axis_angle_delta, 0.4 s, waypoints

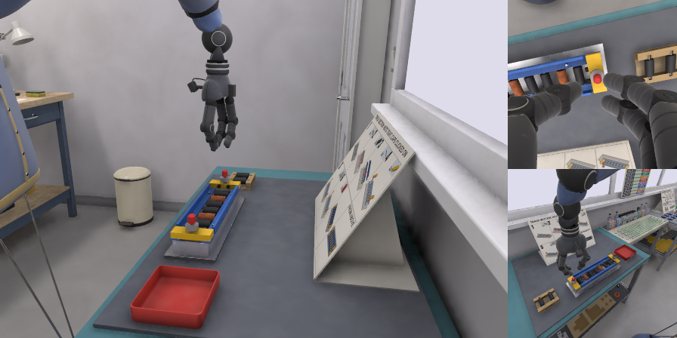R 657 119 187, 0 0 -100, 48 88 0, 23, tips 0 -23 177, 15 22 178, -15 22 178. Base. Camera 665 -941 442, 8 95 -30, 100 -8 1

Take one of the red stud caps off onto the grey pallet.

position: 2.3 -0.3 -4.5; rotation: -0.09 0.00 -1.00 1.9; gripper: 2.2; thumb: 0.0 0.0 0.0; index: 0.0 0.0 0.0; middle: 0.0 0.0 0.0
base: 0.0 0.0 0.0
